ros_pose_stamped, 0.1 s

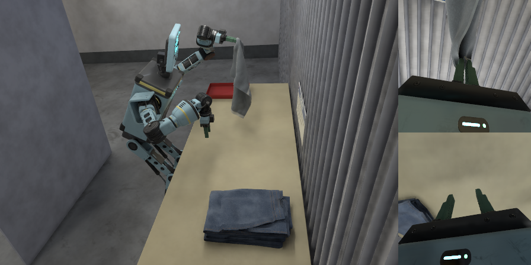R 461 -375 222, 2 0 -100, -1 100 0, 50. L 595 61 613, 97 -4 -26, 5 100 2, 5. Base. Camera 782 -1735 1127, -22 81 -54, 97 20 -10
right_pose: {position: {x: 0.4612, y: -0.3753, z: 0.2221}, orientation: {x: -0.006, y: 1.000, z: -0.002, w: 0.008}}
right_gripper: {position: 0.0505}
left_pose: {position: {x: 0.5952, y: 0.0611, z: 0.6125}, orientation: {x: 0.025, y: 0.792, z: -0.008, w: 0.610}}
left_gripper: {position: 0.0055}
base: {forward: 0.0000, left: 0.0000, turn_left: 0.000}

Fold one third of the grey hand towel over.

right_pose: {position: {x: 0.4610, y: -0.3753, z: 0.2372}, orientation: {x: -0.006, y: 1.000, z: -0.001, w: 0.011}}
left_pose: {position: {x: 0.5956, y: 0.0622, z: 0.6109}, orientation: {x: 0.024, y: 0.793, z: -0.008, w: 0.609}}
left_gripper: {position: 0.0071}
base: {forward: 0.0001, left: 0.0001, turn_left: 0.000}
